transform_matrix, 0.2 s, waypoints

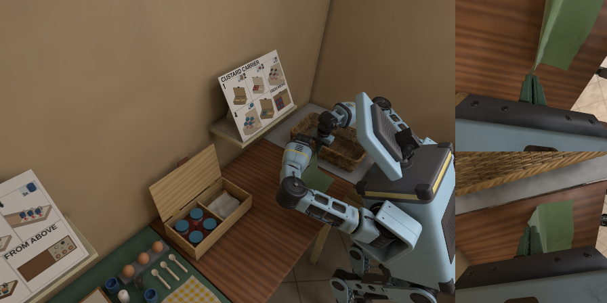R 508 -149 138, 5 0 -100, -100 0 -5, 2. L 511 86 139, 5 0 -100, -100 0 -5, 2. Base. Camera 84 1054 1141, 51 -57 -65, -75 -67 0
right matrix: 0.000 -0.999 0.049 0.508 -1.000 0.000 0.003 -0.149 -0.003 -0.049 -0.999 0.138; gripper: 0.002
left matrix: -0.001 -0.999 0.052 0.511 -1.000 0.001 0.000 0.086 0.000 -0.052 -0.999 0.139; gripper: 0.002
base: 0.000 0.000 0.000

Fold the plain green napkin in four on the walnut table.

right matrix: 0.001 -0.999 0.045 0.519 -1.000 -0.001 -0.001 -0.149 0.001 -0.045 -0.999 0.127; gripper: 0.000
left matrix: -0.001 -0.999 0.049 0.521 -1.000 0.001 -0.003 0.086 0.003 -0.049 -0.999 0.128; gripper: 0.000
base: 0.000 0.000 -0.001
